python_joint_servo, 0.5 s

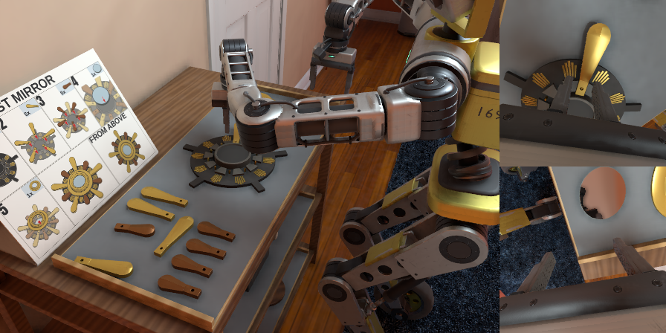R joints 108 52 -107 133 -84 80 -10, 315 -171 875, 0 0 -100, 100 -2 0, 90. L joints 79 23 -78 83 -101 96 -11, 493 85 840, 0 0 -100, -93 -36 0, 31. Torso joints 320. Base. Camera 63 972 1457, 32 -73 -60, -91 -41 1
right.servo_j([1.888, 0.911, -1.874, 2.327, -1.468, 1.405, -0.177])
right.gripper.move(0.090)
left.servo_j([1.372, 0.397, -1.360, 1.448, -1.767, 1.679, -0.185])
left.gripper.move(0.031)
torso.move(0.320)
base.move(0.000, 0.000, 0.000)

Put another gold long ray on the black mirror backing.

left.servo_j([1.353, 0.687, -1.293, 1.475, -1.753, 1.689, 0.133])
